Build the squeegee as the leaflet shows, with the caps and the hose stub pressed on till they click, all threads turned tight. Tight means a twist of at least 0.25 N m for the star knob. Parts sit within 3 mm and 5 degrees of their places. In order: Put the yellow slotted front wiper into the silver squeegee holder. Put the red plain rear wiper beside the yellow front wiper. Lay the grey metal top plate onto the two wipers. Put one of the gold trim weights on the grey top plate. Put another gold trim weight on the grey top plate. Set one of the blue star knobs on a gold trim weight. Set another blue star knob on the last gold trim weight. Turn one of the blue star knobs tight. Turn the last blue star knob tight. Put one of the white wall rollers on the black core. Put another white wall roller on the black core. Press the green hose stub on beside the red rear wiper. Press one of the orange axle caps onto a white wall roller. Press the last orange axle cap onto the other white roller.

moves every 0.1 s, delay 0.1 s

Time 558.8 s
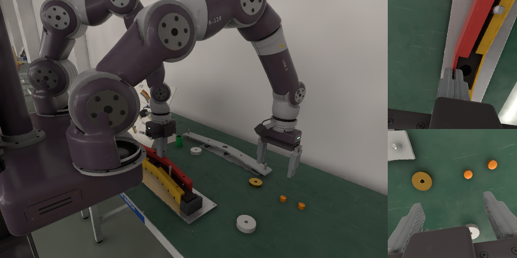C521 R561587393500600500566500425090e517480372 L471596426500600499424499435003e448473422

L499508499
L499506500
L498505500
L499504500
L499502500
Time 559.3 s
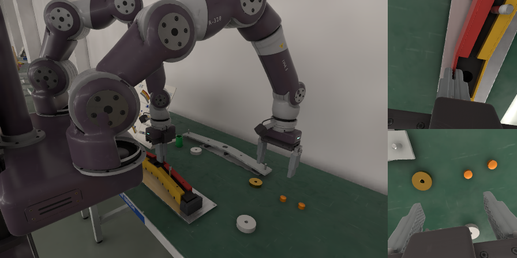C521 R561587393500600500566500425090e517480372 L471601426500600500424500434003e450476422

hold
hold
L499501500500501500515
hold
hold
hold
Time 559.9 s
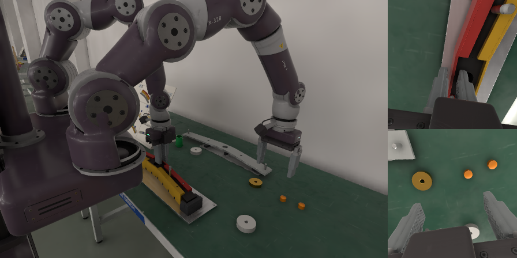C521 R561587393500600500566500425090e517480372 L471601426500600500424499435018e451477422

R498499502500498500500 L498497501500499499500
R496500507500495500500 L498492502
R492501516500489499500 L497486511500495500500
R487503526500482499500 L495482525500488500500
R482504537500475500500 L491484541500481500500
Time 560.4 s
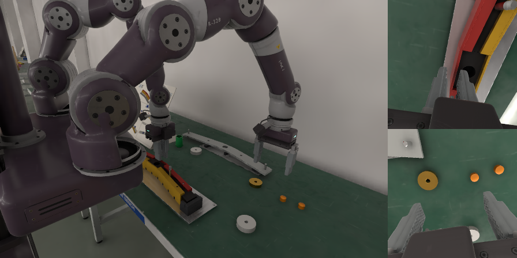C521 R560588397501600500574499433090e516480374 L470597429500600500427500431018e449474423

R479506546500468500500 L487489553500475500500
R477507551501464500500 L481494558500472501540
R476507553501463500500 L475495558501471501540
R476507553501462500500 L468495555501471501540
R476507553501462500500 L462495551501471500511
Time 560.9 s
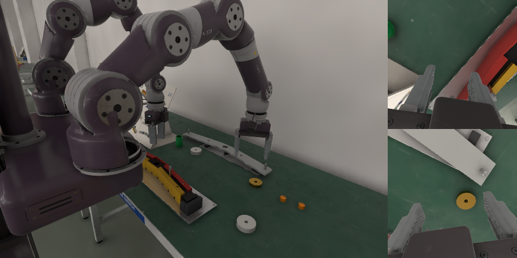C521 R548592425500600500600500493090e510487391 L460593459500600499471499404060e437471444

R476507553501462500500 L455495546502470501500
R476507552501463500500 L450495540502470501500
R478506548501466500500 L450495532501473501500
R481505541501470500500 L454496524501476501500
R486504531501477500500 L463496517501481501500
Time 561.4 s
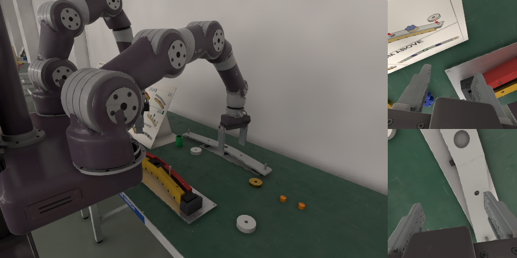C521 R537595451500600499584500553090e502500404 L436591479501600499520499402063e421468455

R491503520501485500500 L475497511501488501500
R495502511501492500500 L486498505500493501500
L494499501
hold
hold
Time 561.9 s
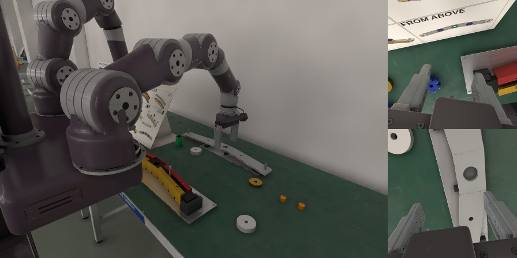C521 R534597457500600500576500565090e501504407 L429590482501600499532499405063e417468457

L500499499
hold
hold
R501499498 L501499498
hold
hold
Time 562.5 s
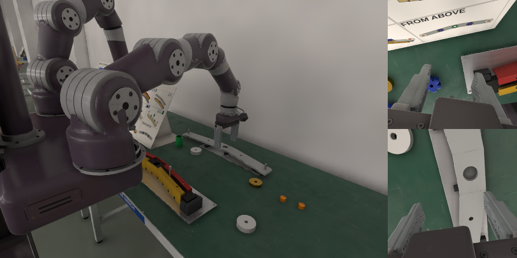C521 R534597457500600500576500565090e501504407 L429590482501600500532499405063e417468457

L500499499
hold
B501501500
B507506500
R500499499 B517513500
B525518501
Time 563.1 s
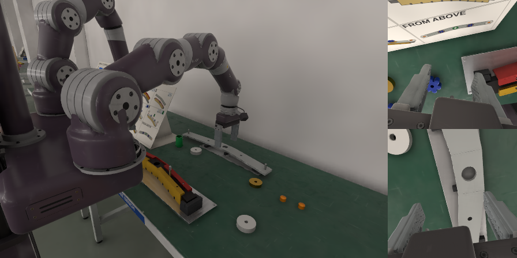C521 R535596460500600501576499565090e502504411 L430589485501600500532500405063e418468461

B523517501
B513510500
hold
hold
hold
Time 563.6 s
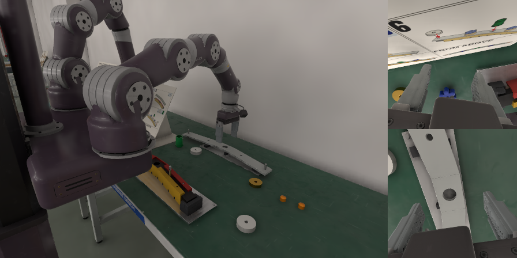C521 R537596468501600500576499565090e503503418 L431590493501600500532500405063e419468468

hold
hold
hold
hold
hold
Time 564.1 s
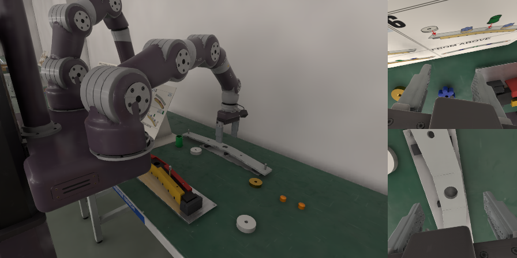C521 R537597469500600500576500565090e503504419 L431590494501600499532499405063e419468469

hold
hold
R500505500500500500476
R499511500
R498519499
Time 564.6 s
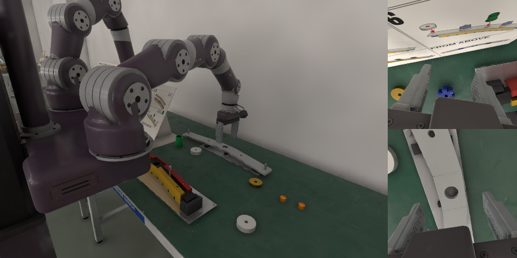C521 R537599469500600500576500565066e503506419 L431590493501600500532499405063e419468469

R498525499500499500500
R499522499
R500515500
R500507499
hold
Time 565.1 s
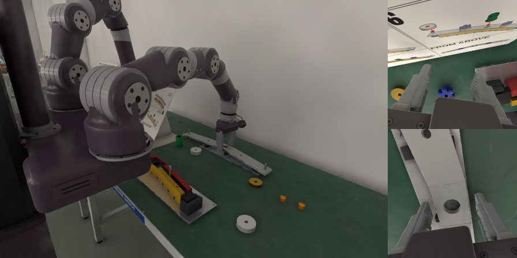C521 R536608469500600499575500566066e504514420 L431590493501600500532499405063e419468468

hold
hold
R499499499500500500460
R499499499500500500460
R500499499500500500460
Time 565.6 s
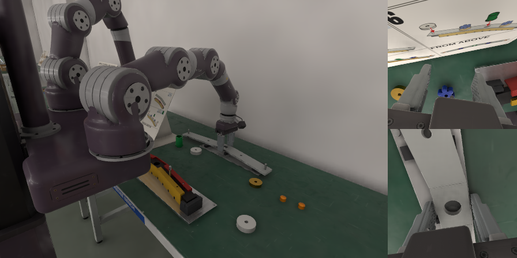C521 R536608469500600500575500566047e504513420 L431590493501600500532499405063e419468469

R500499499500500500490
R500499499501500500490
R500499499501500500490
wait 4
R500493498 L498500502500498500500
R499487494500502500500 L495502506500496500500
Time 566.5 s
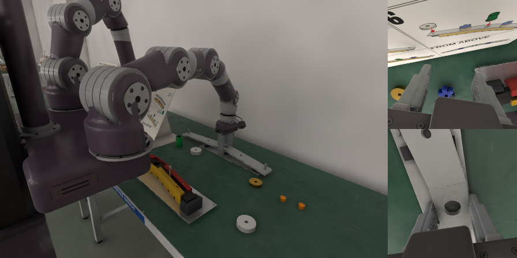C521 R536608468500600500575500566048e504513420 L431590494501600499533499406063e419468469

R497477486500505500500 L490504512500492500500
R494469475500507500500 L485506518500489500500
R490464462500507500500 L480508525501485500500
R485466453499506501500 L477510528501482500500
R477477450498499501500 L478510526501483501500
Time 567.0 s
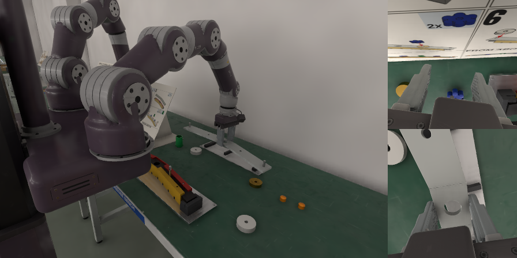C521 R532595454501600502582499557048e502490412 L423594505501600499553499415063e414473477

R469487451498491500500 L482508522501486501500
R458491457498489500500 L488505516501490500500
R451489466499493501500 L493503510500494500500
R453488477 L496501504
R459489484499500501500 L498500501501499501500
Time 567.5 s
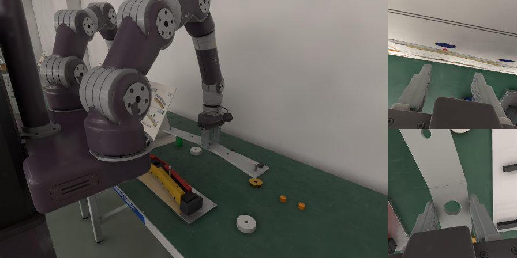C521 R511589436501600501575499567048e491473404 L417598512501600499566499425063e410477482

R470493490
R482496493499500501500
R491498496
hold
hold
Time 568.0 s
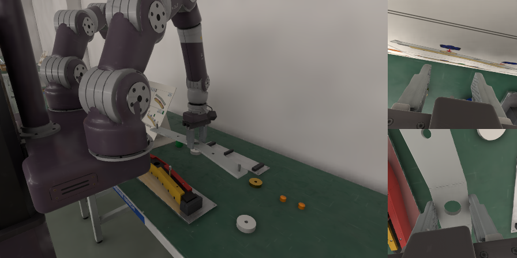C521 R502588433500600500575500566048e486470403 L417598513500600500566500425063e411477482

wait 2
B499501500
B492506500
B480515500
B468524500
B462529501
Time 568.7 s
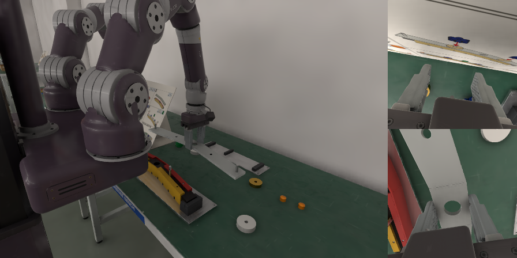C521 R497589433499600500575500566048e477470402 L412598512499600500566500425063e401477481

L496499499 B462528501
B468523501
B481514500
L505499499
hold
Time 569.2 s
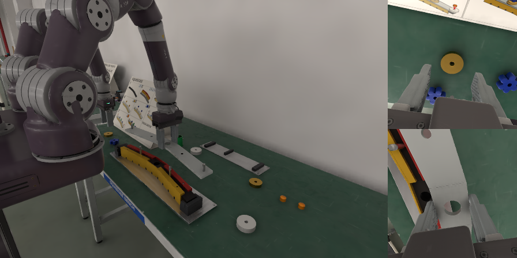C521 R476587431501600500575499566048e461470401 L390597510501600500566499425063e386477480

hold
hold
R496496499 L496499499500500499500
hold
hold
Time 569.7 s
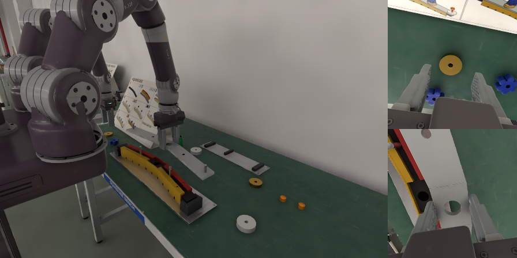C521 R477588431500600500575500566048e461470401 L392598511501600500566499425063e385477480

hold
hold
hold
R495498494
R490499489
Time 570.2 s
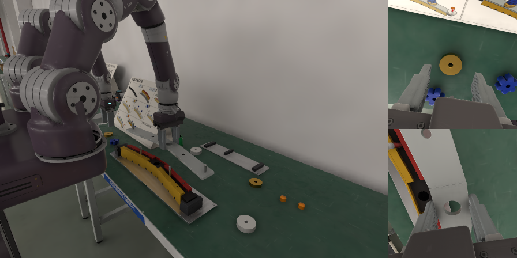C521 R477588431500600500575500566048e461470401 L392598511501600500566499425063e385477480

R483500481
R478501476
R480501478
R485500485
R493500493
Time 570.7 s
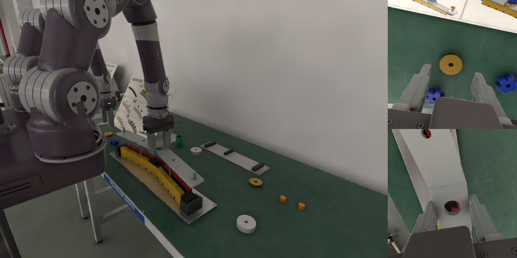C521 R468589422501600500575499566048e456467398 L392597510501600500566499425063e385477480

R498502496
R500503498500500501500
R500502499
R500502499
R500503499
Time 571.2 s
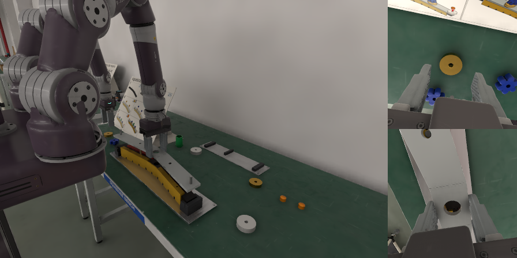C521 R467591422500600500575500566048e457468399 L392598511501600500566499425063e385477480

R500504498
R500504498
hold
hold
R499498499
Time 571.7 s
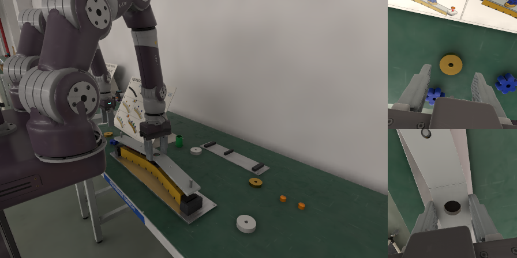C521 R467594421500600500575500566048e458470401 L392598511501600500566499425063e385477480

hold
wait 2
R500502499
R500506499
R500507499
R500507499
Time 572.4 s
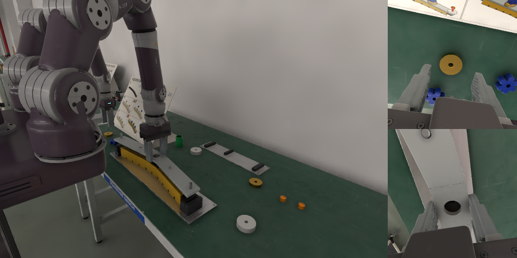C521 R467596422500600500575500566048e458473402 L392598511501600500566499425063e385477480

R500507498
R500506498
R500503499
R500501499500500500516
hold
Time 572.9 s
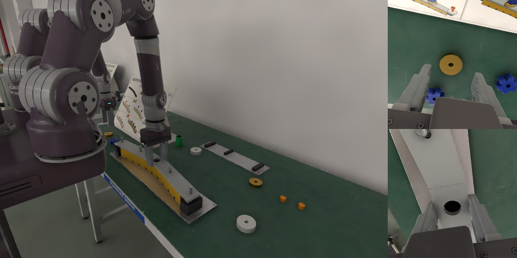C521 R467600422500600500575500566048e459475404 L392598511501600500566499425063e385477480

R499500498
hold
R500498498
R501493499
R503486499500501500500
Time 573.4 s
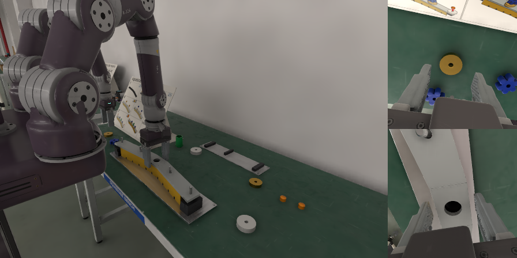C521 R467599421500600500575500566064e459474404 L392598511501600500566499425063e385477480

R511477497500506500500
R522472496500512500500
R538480493500520500500
R552492492500527500500
R562501490500532500500
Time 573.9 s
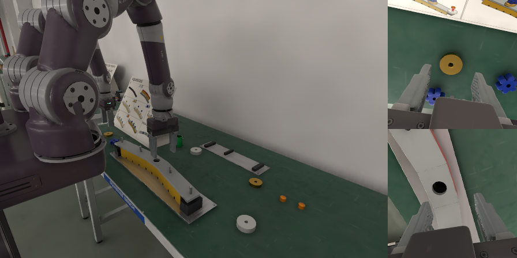C521 R476589420500600500585500553064e462468396 L392598510501600500566499425063e385477480

R566505490500534499500
R566506489499535499500
R566506490499535499500
R567507489499535499500
R567507489500534499500
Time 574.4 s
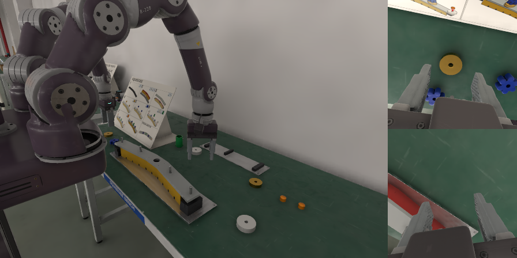C521 R513592415499600500599501490064e485478390 L392598510501600500566499425063e385477480

R567507490500534498500
R566507490500534498500
R560506490500532499500
R551505492500527499500
R537504494500519498500
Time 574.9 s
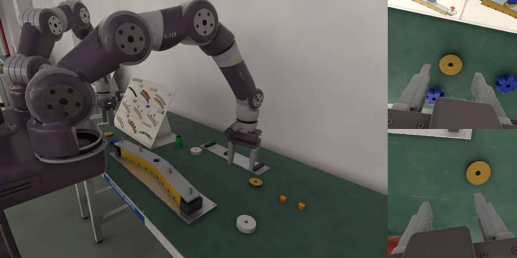C521 R545595409499600500577501436064e500494385 L392597510501600500566500425063e385477480

R523502496500512498500
R511500498
R503500499500502499500
hold
hold
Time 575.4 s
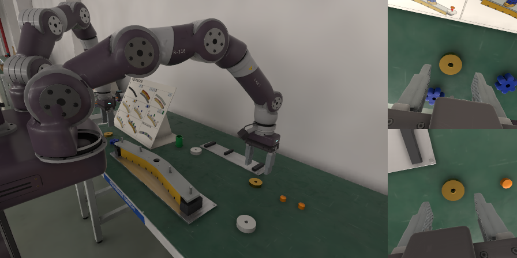C521 R554596408500600500566500425064e503498384 L392597510501600500566499425063e385477480

hold
hold
R499499500
hold
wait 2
R499506499 L499505499
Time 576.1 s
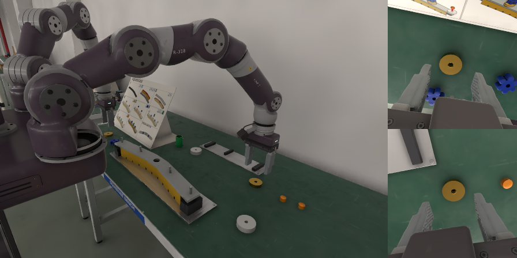C521 R554596408500600500566500425064e503498384 L392597510501600500566499425063e385477480

R499514498 L497513498
R499525498 L496524497
R499531498 L496531497
R499528498 L497527498
R499519498 L498518498
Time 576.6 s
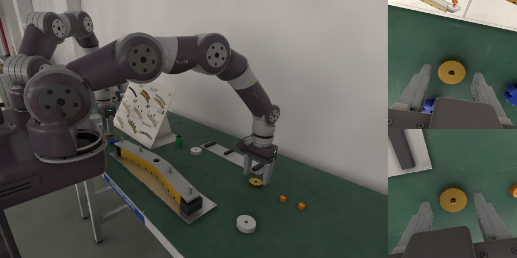C521 R554609408500600500566500425064e505507385 L391609510500600499566499425063e386486485

R500509499 L499508499
L499502499
hold
hold
R499499499500500500460 L500499500500500500460
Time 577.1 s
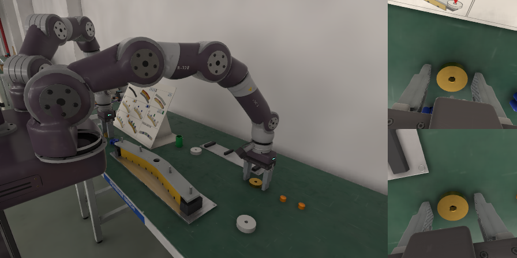C521 R554611408500600500566500425064e506509385 L390612509501600500566499425063e386488486

R499499499500500500460 L500499500500500500460
R499499499500500500460 L500499499500500500460
R500499500500500500490 L499499499500500500490
R500499499500500500490 L499499499500500500490
R500499499500500500490 L499499499500500500490
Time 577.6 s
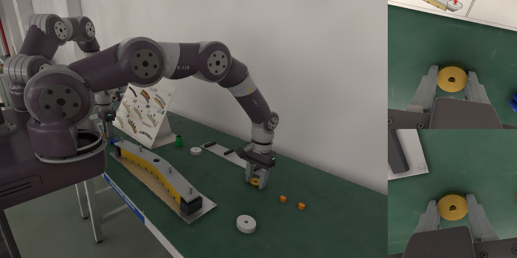C521 R554611408500600500566500425042e506509385 L390612510500600500566499425042e386488486

R499499499
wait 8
R499495499 L499493499
R497490499 L500485498
R490482498 L505474492
R480478497 L512467484
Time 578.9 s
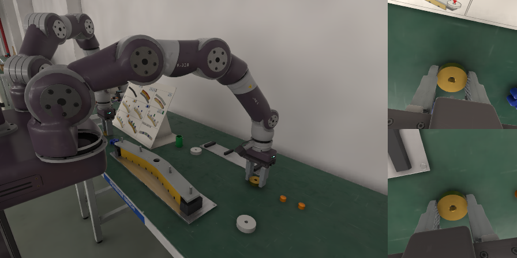C521 R552608408500600500566500425042e504505385 L391606508500600500566500425042e386483483

R469476496 L522468472
R458478495 L530473461
R452481495 L536481454
R449482495 L538485452
R448482495 L539487451
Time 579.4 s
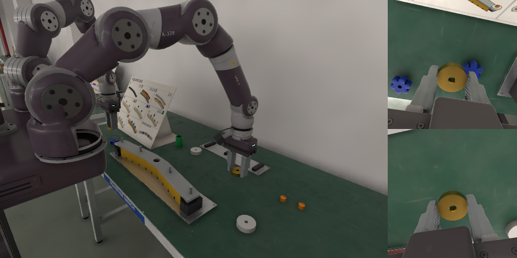C521 R531598406501600500566499425042e494485385 L407594489500600501566500425042e396471468

R448482494 L539487450
R449483494 L539488451
R449483495 L540487451
R449482495 L540487451
R449482495 L539487451499500500500
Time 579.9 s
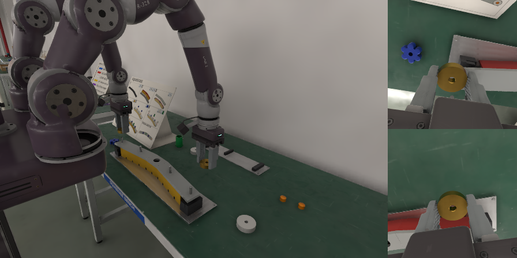C521 R505589404501600500566499425042e478470384 L428588464500600501566500425042e409465449

R450484495 L539487451
R452487495 L538489451
R460493495 L534493456
R469499497 L529499463
R481504498 L520505477
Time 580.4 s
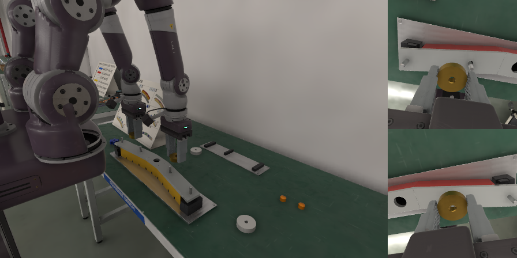C521 R483584402501600500566500425042e465462383 L446584441500600501566501425042e416464433

R490506499 L510508488
R497504500 L503506495
hold
hold
hold
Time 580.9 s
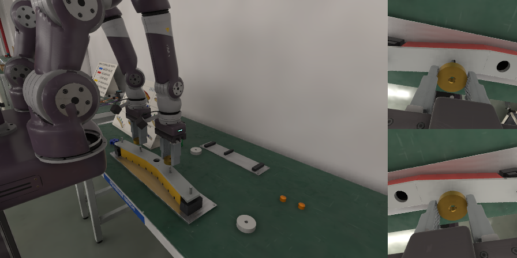C521 R481586402500600500566500425042e465463385 L449587438500600500566500425042e419466432

R498503500 L501503501
R497507500 L502507502
R498508500 L502509501
R499507500 L500507500
R498506499 L499506499
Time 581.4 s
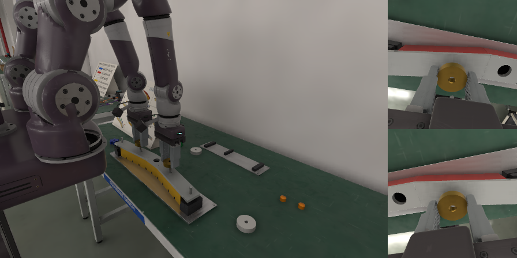C521 R481589402500600500566500425042e466465386 L450590439500600500566500425042e421468433

R498505499 L499505499
R499505500 L499505500
R499505500 L500505500
R499503500 L500503500
hold
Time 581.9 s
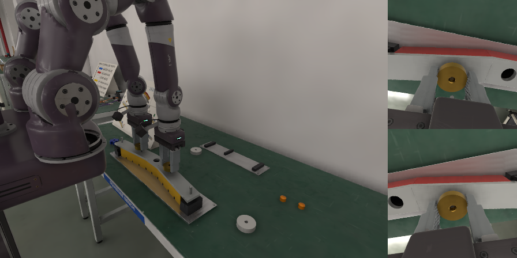C521 R481593402500600500566500425042e468468389 L450593439500600499566500425042e424471433

hold
hold
R500503499 L500503500
R500506499 L500506500
R499508500 L500508500
R499507500 L500507500
